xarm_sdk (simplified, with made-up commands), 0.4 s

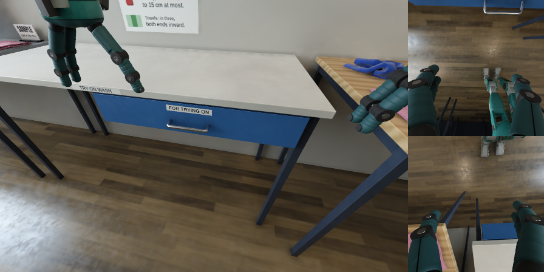R 410 -207 941, 0 0 -100, -2 100 0, 126, tips 0 -75 145, 12 74 146, -12 74 147. L 436 284 937, 1 0 -100, 0 -100 0, 126, tips 0 75 145, 12 -74 146, -12 -74 146. Base. Head 14 40. Camera 190 21 1056, 74 19 -65, 25 -97 0
right.set_servo_cartesian([410.3, -207.3, 940.8, 179.9, 0.0, -179.0])
right.set_gripper_position(850)
right.move_thumb(0.0, -75.2, 145.3)
right.move_index(11.5, 73.7, 146.3)
right.move_middle(-11.5, 74.1, 146.5)
left.set_servo_cartesian([436.0, 284.0, 937.0, -179.8, -0.7, -0.2])
left.set_gripper_position(850)
left.move_thumb(0.0, 75.4, 145.3)
left.move_index(11.5, -74.2, 146.4)
left.move_middle(-11.5, -74.1, 146.4)
base.move(0.0, 0.0, 0.0)
head.move(14.4, 40.2)

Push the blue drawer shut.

right.set_servo_cartesian([410.0, -207.3, 945.9, 179.9, 0.0, -179.0])
right.move_thumb(0.0, -74.2, 145.9)
right.move_middle(-11.5, 73.2, 146.7)
left.set_servo_cartesian([436.8, 284.2, 936.7, -179.8, -0.7, -0.2])
left.move_thumb(0.0, 75.5, 145.5)
left.move_index(11.5, -74.1, 146.5)
left.move_middle(-11.5, -74.1, 146.5)
base.move(0.2, 0.0, 0.0)
head.move(14.9, 39.7)
